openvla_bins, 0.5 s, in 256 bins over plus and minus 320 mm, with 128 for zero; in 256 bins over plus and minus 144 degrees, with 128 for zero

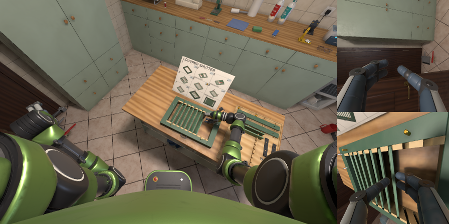R 279 52 972, -46 20 86, 74 62 25, 12, tips 0 -15 145, 12 15 146, -12 15 147. L -583 -12 592, -71 -44 55, 16 66 74, 20, tips 0 19 146, 12 -18 147, -12 -18 147. Base. Camera 931, 0 -49 -87

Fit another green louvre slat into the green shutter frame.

176 139 115 121 148 149 27 128 128 128 128 128 128 128 128 128 128 128 128 128 128 128 40 128 128 128 128 128 128 128 128 128 128 128 128
